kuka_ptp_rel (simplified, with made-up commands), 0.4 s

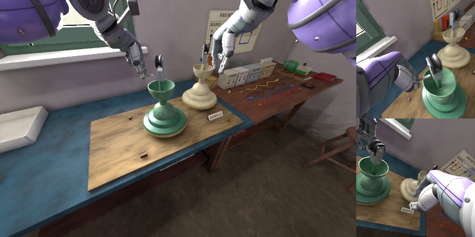R joints 131 58 -61 109 -104 97 -134, 536 -243 293, 0 0 -100, 100 0 0, 9, tips 15 30 124, 15 64 125, 6 44 74, -10 40 66. L joints 150 23 -100 81 92 -60 53, 630 -13 263, -5 -20 -98, -98 22 0, 0, tips 15 -36 124, 16 -58 126, 7 -45 63, -10 -43 56. Torso joints 293. Base. Camera 201 -22 421, 72 -19 -67, -26 -97 0

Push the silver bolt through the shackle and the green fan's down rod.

R: GRIP(9.8)
L: PTP_REL {A1 0.03, A2 -0.53, A3 0.06, A4 0.14, A5 -0.26, A6 -0.07, A7 0.75}
L: GRIP(0.1)
